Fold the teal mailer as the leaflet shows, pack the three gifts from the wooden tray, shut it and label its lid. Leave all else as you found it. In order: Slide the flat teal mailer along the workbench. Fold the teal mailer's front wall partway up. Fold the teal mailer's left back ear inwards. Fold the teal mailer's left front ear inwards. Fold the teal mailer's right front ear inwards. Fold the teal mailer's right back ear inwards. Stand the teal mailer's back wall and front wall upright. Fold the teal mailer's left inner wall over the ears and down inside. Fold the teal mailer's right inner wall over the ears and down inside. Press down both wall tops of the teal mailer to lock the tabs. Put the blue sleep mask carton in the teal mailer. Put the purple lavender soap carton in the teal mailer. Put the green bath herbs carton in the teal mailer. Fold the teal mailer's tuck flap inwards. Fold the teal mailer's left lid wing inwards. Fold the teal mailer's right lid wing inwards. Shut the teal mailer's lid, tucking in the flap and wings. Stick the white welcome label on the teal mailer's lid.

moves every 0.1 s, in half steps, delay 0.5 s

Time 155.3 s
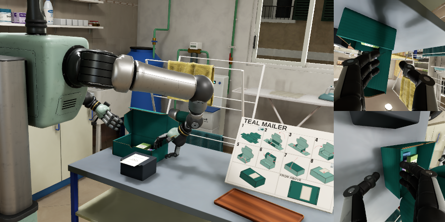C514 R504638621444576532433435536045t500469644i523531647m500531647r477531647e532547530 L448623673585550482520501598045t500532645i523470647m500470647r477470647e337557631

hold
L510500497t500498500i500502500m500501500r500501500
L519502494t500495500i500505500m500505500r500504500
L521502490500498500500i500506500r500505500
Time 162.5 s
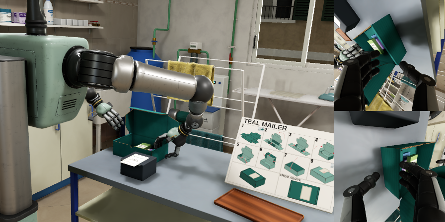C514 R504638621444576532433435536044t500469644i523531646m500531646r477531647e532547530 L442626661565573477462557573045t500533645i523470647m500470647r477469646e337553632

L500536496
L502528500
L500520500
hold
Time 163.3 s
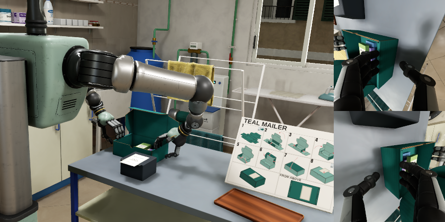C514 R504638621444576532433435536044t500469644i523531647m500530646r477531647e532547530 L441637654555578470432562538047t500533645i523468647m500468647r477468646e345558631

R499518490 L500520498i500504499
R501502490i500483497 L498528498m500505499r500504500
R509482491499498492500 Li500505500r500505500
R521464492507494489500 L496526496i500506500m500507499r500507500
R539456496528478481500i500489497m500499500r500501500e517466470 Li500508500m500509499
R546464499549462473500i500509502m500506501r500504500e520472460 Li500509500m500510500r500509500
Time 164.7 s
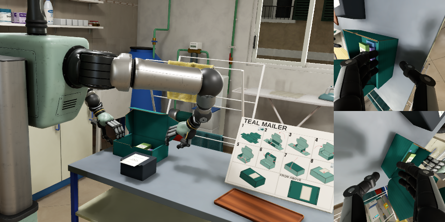C514 R519626620452573549413455480043t500468644i523528646m500529647r477530647e539538515 L442638654557577469434564538048t500533645i523467646m500467647r477467647e344559631

R517500584 Lr500509499
R490500571 Lm500510499
R471498531502500502500 Lr500510499
R459500490506498505500
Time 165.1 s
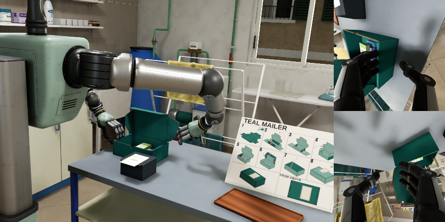C514 R534623629455565561417496444044t500468644i523530646m500530647r477530647e536540523 L442638654557577469434564538046t500533645i523469647m500469647r477469647e344559631

R456500459508496505500
R449500450509494507500 Lm500511499
R442500456509492509500e519502450
R439502469511490509500r500503500
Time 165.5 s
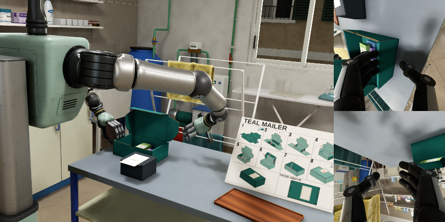C514 R536623646455564562419500441044t500468644i523530646m500530647r477530647e530544536 L442638654557576469434565538046t500533645i523469647m500469647r477469647e344559631

R434504493513486511500
R434506513513486513500r500505500
R449506525511488511500
R465506526509490507500r500505501
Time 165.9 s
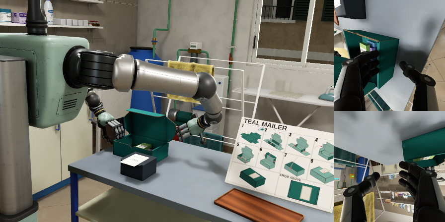C514 R526623637450558564421500439044t500468644i523530646m500530647r477528646e535544523 L442637654557577469434564538046t500533645i523469646m500469647r477469646e344559631

R480504520506494505500r500506501 Lr500509499
Rr500507502 Lm500510499
hold
hold
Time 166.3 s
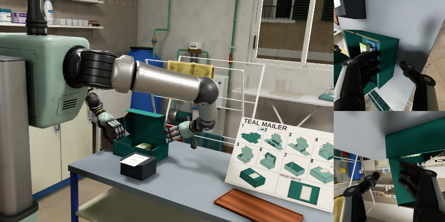C514 R513623636440547564427500431044t500468644i523530646m500530647r477527645e534549524 L442637654557577469434564538045t500533645i523470646m500470647r477470646e344559631

hold
R489498509t500501500i500499500m500498500r500500501
R480498516t500504500i500495500m500495500r500495500
R476500516
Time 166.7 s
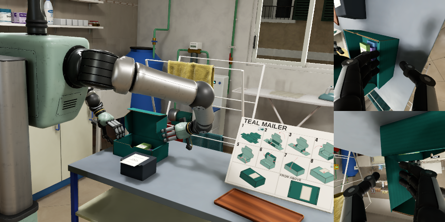C514 R510624639436543563430500429044t500468644i523530646m500530647r477531646e533551527 L442637654557576469434564538045t500533645i523470646m500469647r477470646e344559631

R479500512t500504500i500495500m500495500r500494499
R483500510t500504501i500495500m500495500r500494500
R487500509t500504500i500495500m500495500r500495500 Lr500508499
R489500507t500504500i500495500m500495500r500501500
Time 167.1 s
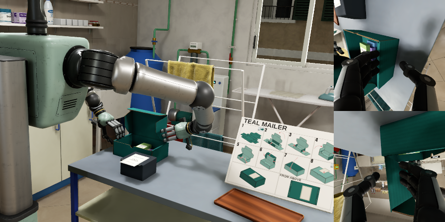C514 R509623640436543563430500429043t500469644i523530646m500530647r477532647e532551528 L442637654557577469434564538045t500533645i523470646m500470647r477470646e344559631

R491502507t500499500i500495500m500495500
R489502507t500499500i500496500m500495500
R491500507i500495500m500495500
R493500507i500495500m500495500
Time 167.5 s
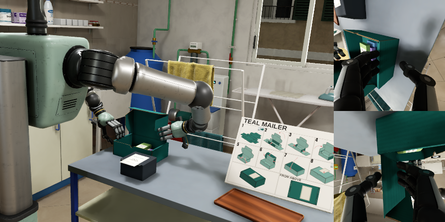C514 R505623642436543563430500429033t500473645i523524646m500523647r477525646e532552529 L442637654557576469434564538046t500533645i523470646m500469647r477470646e345559631

R493500507m500495500
R493500507i500495500m500501500
R493500507i500495500m500501500
R493500507
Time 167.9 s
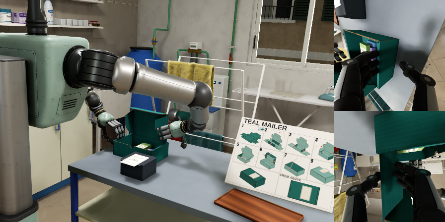C514 R503623643436543563430500429027t500473645i523518646m500518647r477527646e531552530 L442637654557576469434564538046t500533645i523469646m500469647r477470646e345559631

R493500505i500495500
R494500503i500495500 Lm500509498r500508500
R494500503i500495500
R494500503i500500499
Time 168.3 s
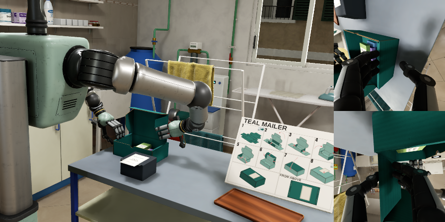C514 R502623644436544563430500429025t500473645i523513646m500515647r477527646e531552530 L442637654557577469434564538046t500533645i523469646m500469647r477470646e345559631

R494502503t500509498i500498499m500496499r500496500 Lm500509499r500508500
R494502503t500517495i500494497m500492497r500492498
Rt500522492i500491496m500489496r500489497
Rt500518494m500489496
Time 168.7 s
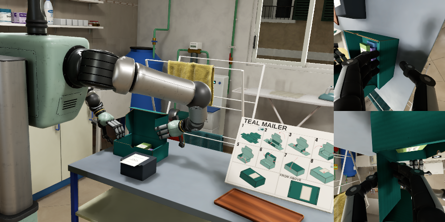C514 R501623645436544563430500429026t500472645i523508647m500516647r477527646e531552531 L442637654557577469434564538045t500533645i523469646m500470646r477470646e344559631

Rt500515495i500491497m500489497r500492499
Ri500491497m500489497r500494499
Ri500491497r500494499 Lr500508499
Rt500511496i500491496m500490496
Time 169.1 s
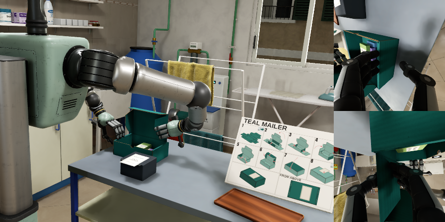C514 R501623646436544563430500429018t500479643i523504645m500514646r477523646e530552531 L442637654557577469434564538046t500533645i523469647m500469646r477469647e344559631

Rt500512496i500491496r500495499
hold
Rt500513495i500491496r500495499
Rm500490497
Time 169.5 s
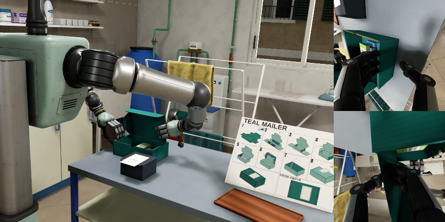C514 R501624646436544563430500429004t500485642i523499644m500507645r477516644e530552531 L442637654557577470434564538046t500533645i523469647m500469646r477469647e344559631

Ri500490496 Lm500509499
Rt500514495m500490496r500494498 Lm500509500
Ri500490495
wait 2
Rt500508497i500495497m500495498r500497499
Rt500500499i500499500m500499500r500499500 Lm500510499
Rt500499500i500501500m500501500r500501500
hold
Rt500500499i500501500m500502500r500502500
Rt500500499i500502500r500502500
Rt500497500i500506500m500506500r500505500
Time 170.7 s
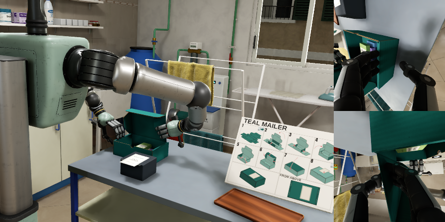C514 R501624646436544563430500429005t500484643i523499645m500507646r477515645e530552531 L442637654557577469434564538046t500533645i523469647m500469647r477469646e344559631

Rt500491501i500516500m500514500r500510501
Rt500485501i500525500m500517500r500514501
Rt500480501i500525501m500522500r500518502
Rt500486500i500518501m500513500r500517501
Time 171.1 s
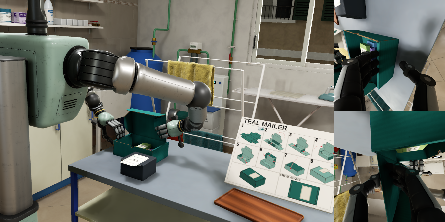C514 R501624645436544563430500429010t500481643i523500645m500508646r477516645e530552531 L442637654557577469434564538046t500533645i523469647m500469647r477470646e344559631

Rt500495500m500507500r500514500
R500500500t500502501m500501501r500509500
R502500500t500504501
R506500499t500504500r500497500
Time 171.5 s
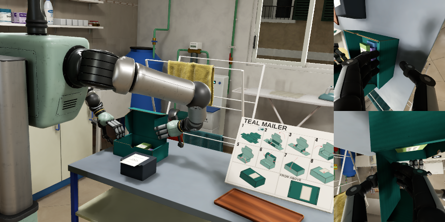C514 R500623646436544563430500429038t500469644i523521646m500524646r477529646e530552531 L442637654557576469434564538046t500533645i523469647m500469647r477469646e344559631

R508500497t500504500m500499500r500493500
R511500493r500491500 Lm500510498
R517498490r500491500
R526498487t500501500r500491500
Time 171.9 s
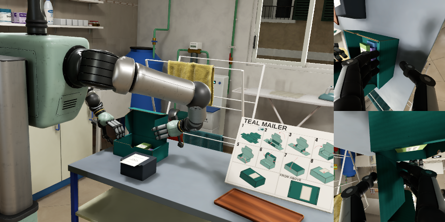C514 R501624645436544563430500429050t500464645i523530646m500531647r477542646e530552531 L442637654557576469434564538046t500533645i523469647m500469647r477469646e344559631

R536498482r500497500
R545486475494502495500t500506499i500498500m500497500 Lr500507500
R553464471487502487500t500510498i500496500m500496499r500493499 Li500509499m500510499
R547436475480498480500t500508498i500497500r500495499
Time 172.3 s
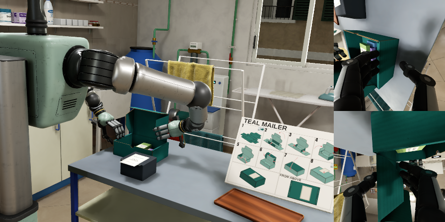C514 R503623644436543563430500429046t500467645i523530646m500531647r477539647e531552530 L442637654557576469434564538045t500533645i523469647m500469646r477470646e345559631

R538414482470492475500t500497500i500502500m500502500r500493500
R521406496463482474500t500495501r500495500e482378560
R503408514459472474500e444384609
R487410527456466475500m500501500e407402643
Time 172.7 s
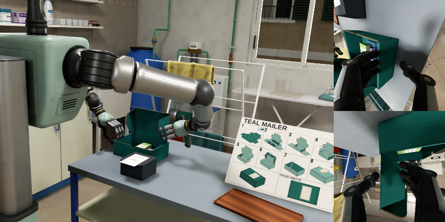C514 R511619639438549562429500429041t500470645i523529646m500529647r477538647e534546526 L442637654557577469434564538046t500533645i523469647m500469646r477469647e345559631

R460424536464472480500
R437438546474478481500 Lr500508499
R416466550486486482500
R406486552495494485500
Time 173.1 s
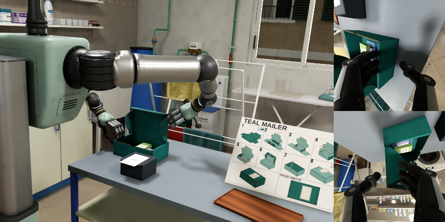C514 R517601637443572539438494421043t500469645i523530646m500530647r477531647e531522536 L442637654557577470433564538046t500533645i523469647m500469646r477469647e344559631

R419500542499498492500
R440500534501500494500
R468500519
hold
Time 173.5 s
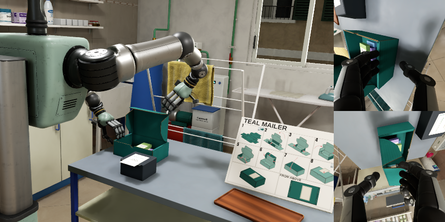C514 R504589645450585515450486414044t500469645i523530646m500530646r477531647e511510559 L442637654557576469434565538046t500533645i523469647m500469647r477469647e344559631

hold
R502502498
Lm500511499
Li500510499
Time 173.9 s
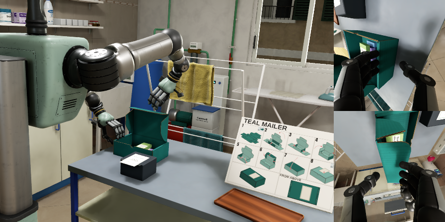C514 R491589653454588514450488414044t500468645i523530646m500530646r477531647e504510564 L442637654557576469434564538046t500533645i523469647m500469647r477469647e344559631

hold
R500504502
R500504504
R500502502
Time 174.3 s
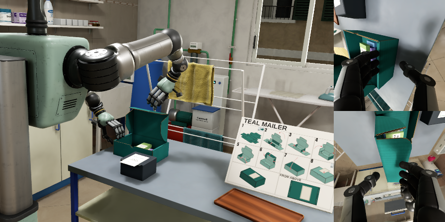C514 R491589652454588514450488414044t500468645i523530646m500530646r477531647e504510564 L442637654557576469434564538046t500533645i523469647m500469647r477469646e344559631

hold
hold
R496520500498500500500 L493532493
R490540501496498502500 L491534493
R481548492496498500500 Lr500509499
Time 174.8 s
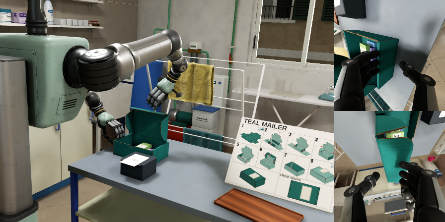C514 R491589653454588514450488414044t500468645i523530646m500530646r477531647e503510565 L442637654557576469434564538046t500533645i523469647m500469647r477469647e344559631

R474546479498498496500
R470536461499498490500 Lm500512498
R469524450501498486500i500500501 Li500511499
R469520447504498480500
R469528448505500476500i500499501
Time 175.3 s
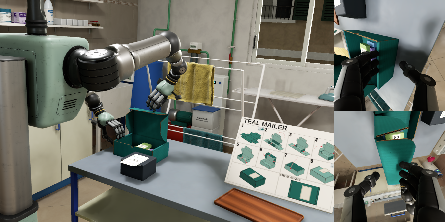C514 R490595653454588512451486414044t500468645i523531646m500530646r477531647e502514566 L442638654557576470434565538046t500533645i523469647m500469647r477469646e344559631

R471540453507500475500i500499500
R474548459509500475500
R481540470510500479500
R488530479508500485500
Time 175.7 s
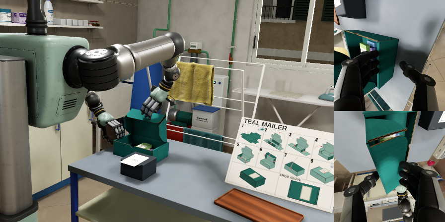C514 R483602644461591512451491413045t500468645i523531647m500530646r477531647e510510559 L442638654557576469434565538046t500533645i523469647m500469646r477469646e344559631

R495518489
hold
R502506500
Rt500499500
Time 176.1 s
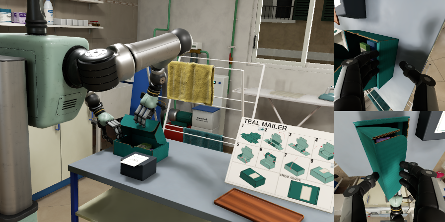C514 R477609635479596518451506413045t500468645i523531647m500530646r477531647e514509555 L442638654557576469434565538046t500533645i523469647m500469646r477469646e344559631

R502506502500500500500i500498499 Li500512499
R500510500502500498500 L491534493
R498516498505500494500 L491536493
R497522494507502493500
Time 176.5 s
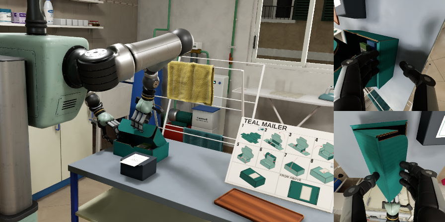C514 R476612633484596521451511413044t500468645i523531647m500530646r477531647e514509555 L442638654557576469434565538046t500533645i523469647m500469646r477469646e344559631

R497526494509502491500 Lm500512498r500510499
R496530496511502489500i500497500
R498532498513500489500t500498501
R500532500515500490500e510532499
R502530502515500490500e513532495
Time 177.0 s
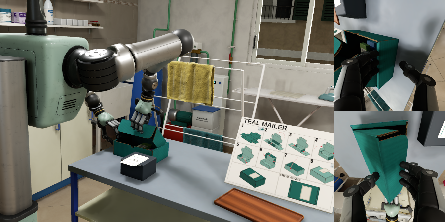C514 R476614632487596524451515414044t500468644i523532646m500530646r477531647e515510555 L442638654557576469434565538046t500533645i523469647m500469646r477469646e345559631

R500532500515500492500
R498530498515500492500
R498524496511500493500 Li500513498
R500518498506500497500
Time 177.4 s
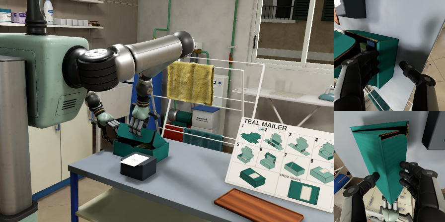C514 R475619631495594534452528416045t500468645i523531647m500530646r477531647e516513555 L442638654557576469434565538046t500533645i523469647m500469646r477469646e345559631

R502514500504500498500
Rt500501500 Lm500513498
hold
hold
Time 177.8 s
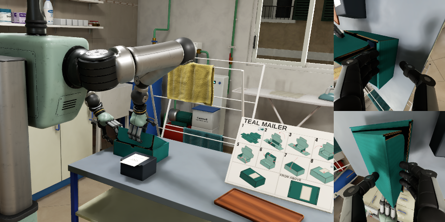C514 R474624630502590544455540420046t500467645i523530647m500530646r477531647e517518554 L442638654557576469434565538046t500533645i523469647m500469646r477469646e344559631

R500508500487500507500 Lt500497500i500504500m500503500r500502500
R498510496472500515500 Lt500495500i500501500m500501500r500501500
R499514494459500522500 Li500501500m500501500r500501500
R499518494449500527500t500502500i500499500 Lt500495500i500501500m500501500r500501500
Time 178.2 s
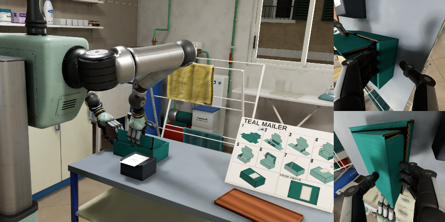C514 R474625630503588547455543422046t500467645i523530647m500530646r477531647e518519554 L442638654558576470434565538046t500533645i523469647m500469646r477470646e344559631

R500518498445500530500i500501500 Lt500495500i500501500m500501500r500501500
R502518500447500531500t500503500 L497526490t500499500i500501500m500501500r500501500
R502516498455500525500 L501512490t500496499i500505500m500504500r500505500
R500516498466500521500t500504500 L503494492
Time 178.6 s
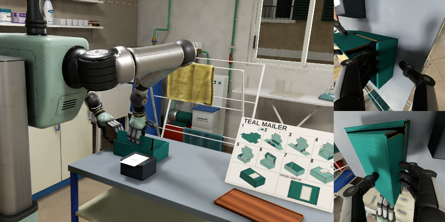C514 R474626629496593536452530417046t500466645i523530647m500530646r477531647e516519556 L442638654557576470434565538048t500530645i523464647m500465647r477465647e344559631

R500508498483500512500 L500470496m500506500e503474508
R499502494 L494452495504500502500e487472509
R497492492 L479444490507484493500t500496500i500504500m500504500r500504500e429506488
R499480494 L457450485510464483500t500501501i500501500m500501500r500501500e369532462
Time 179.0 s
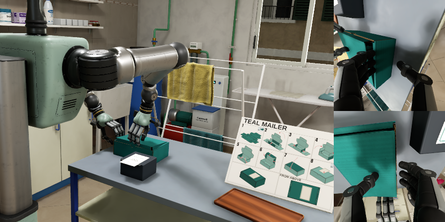C514 R473629629477597500451488414046t500466645i523530647m500530646r477531647e507524565 L441639655557576470433565537049t500526645i523460646m500460646r477460646e344559631

R516468504504502500500t500499500 L442456480515452473500t500501501i500503500m500503500r500503500
R539464512512502499500 L439460471517446470500i500506500m500506500r500506500
R570470521520502500500t500498500 L453468453513450471500i500509500m500509500r500509500
R593478530528502501500 L475476433507458475500t500497499i500501500m500501500r500501500
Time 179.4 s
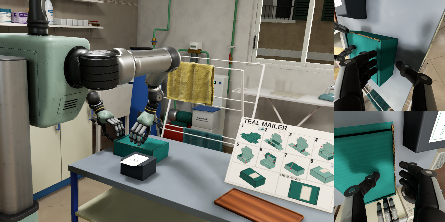C514 R474630629470595489452475416043t500469645i523530647m500530646r477531647e503525567 L441632654556578472432563538041t500523644i523466646m500465646r477466646e336557631

R605482535532504499500e544494460 L501488410500466480500t500487496i500505499m500505499r500505499
R607482537532504499500e540496462 L519500391495472485500t500501500i500502500m500501500r500502500
R585484531526504499500 L528506384495478487500t500503501i500505500m500504500r500505500
R562488523520502498500 L531510381495480487500m500504501
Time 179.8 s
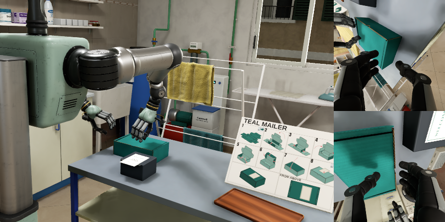C514 R479624631470595495451480415044t500469645i523530647m500530646r477531647e509521563 L428624650574567503434572520036t500523645i523470647m500469646r477470647e303561616

R535492512514502499500 L531510379494480485500t500503501i500499500m500501500r500500501
R514496501 L531510379494478485500t500493498i500503499m500503499r500503499e528594447
L531508381495478487500t500501500i500501500m500502500r500501500
L530510383495478487500
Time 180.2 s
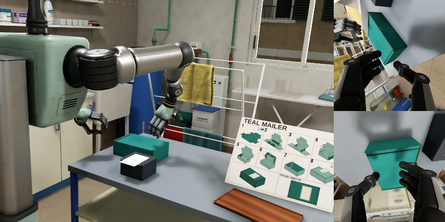C514 R501620639471594517449500414045t500468645i523530647m500530646r477531647e518520554 L430622631579557522441581505027t500518643i523475646m500474646r477475646e296567607

L531512381495478487500
L530512383497478488500
L537514395497480490500
L547514414499484494500e578556392
